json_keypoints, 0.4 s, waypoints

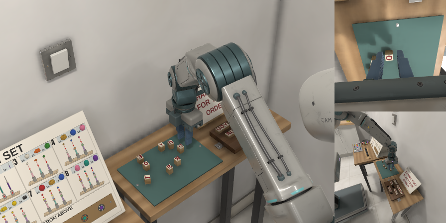R 627 -177 51, -1 0 -100, -100 2 1, 24. Base. Camera -171 533 1056, 59 -48 -64, -65 -76 -3
{"arm": {"points": [627.5, -176.8, 171.4, 648.4, -177.7, 51.2, 604.7, -176.8, 51.5]}, "base": [0.0, 0.0, 0.000]}

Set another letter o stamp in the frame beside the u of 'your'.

{"arm": {"points": [629.8, -169.0, 165.1, 650.9, -169.5, 45.0, 607.2, -168.7, 45.3]}}
